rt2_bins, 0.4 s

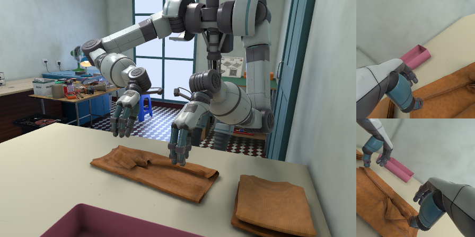R 612 -62 923, 37 7 -93, 88 29 37, 48, tips 21 24 154, 30 92 155, 6 93 155. L 649 206 919, 17 5 -98, -97 -16 -17, 48, tips 22 -24 153, 30 -92 155, 6 -92 154. Base. Camera 1207 520 1245, -82 -49 -31, -52 85 3

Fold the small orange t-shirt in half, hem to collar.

0 123 116 134 123 146 172 152 128 128 128 128 128 128 128 128 128 139 89 137 124 150 104 153 128 128 128 128 128 128 128 128 128 128 128 128
